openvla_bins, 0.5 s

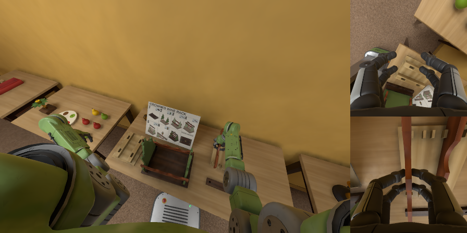R 332 228 881, -1 62 79, 92 31 -23, 4, tips 18 -10 143, 18 10 143, -18 10 144, -18 -10 144. L -564 188 743, 0 62 79, -15 -78 61, 51, tips 18 33 147, 18 -34 147, -18 -34 147, -18 34 147. Base. Camera 916, 0 -62 -79

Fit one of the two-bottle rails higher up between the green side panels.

101 85 113 128 146 150 0 128 128 129 128 128 128 128 128 128 128 128 128 128 128 128 128 128 128 104 128 128 128 128 128 128 128 128 128 128 128 128 128 128 128
